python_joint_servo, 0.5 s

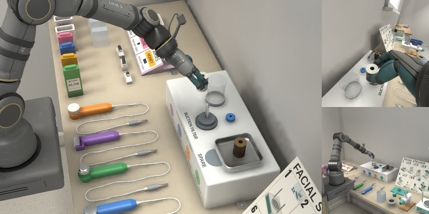R joints -34 27 -17 99 -57 48 158, 585 47 126, 62 3 -79, 5 -100 0, 25, tips 13 19 104, 17 57 105, 3 57 105. Torso joints 567. Base. Camera 248 -866 960, 17 70 -70, 97 -25 -1
arm.servo_j([-0.597, 0.476, -0.295, 1.725, -0.988, 0.843, 2.750])
arm.gripper.move(0.025)
arm.move_thumb(0.013, 0.019, 0.104)
arm.move_index(0.017, 0.057, 0.105)
arm.move_middle(0.003, 0.057, 0.105)
torso.move(0.567)
base.move(0.000, 0.000, 0.000)

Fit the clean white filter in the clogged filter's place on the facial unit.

arm.servo_j([-0.530, 0.493, -0.329, 1.708, -0.954, 0.838, 2.725])
arm.gripper.move(0.010)
arm.move_thumb(0.014, 0.032, 0.101)
arm.move_index(0.017, 0.048, 0.103)
arm.move_middle(0.003, 0.053, 0.104)
